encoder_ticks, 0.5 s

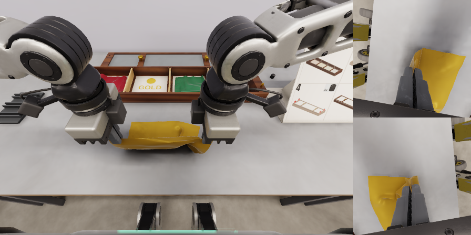R joints 115 29 -107 131 104 -73 7, 283 -72 117, 0 0 -100, -100 0 0, 2. L joints 105 49 -98 138 99 -85 -1, 282 145 117, 0 0 -100, 100 0 0, 2. Torso joints 322. Base. Head 0 52. Camera 115 0 409, 62 0 -79, 0 -100 0
3355,2377,835,3542,3231,1217,2129,2,3238,2600,937,3622,3172,1082,2037,2,322,0,0,2048,2049,2639

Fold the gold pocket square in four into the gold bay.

3338,2360,814,3589,3184,1245,2195,4,3209,2600,912,3674,3120,1102,2089,2,323,0,0,2048,2050,2639
